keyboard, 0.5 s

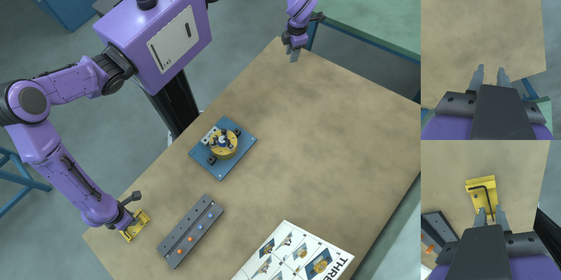R -413 863 112, 0 100 0, -74 0 67, 23. L 201 766 694, 0 100 1, -19 0 98, 32. Base. Camera 898, -14 90 42, 99 15 0

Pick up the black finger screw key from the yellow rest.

R> f10 s1
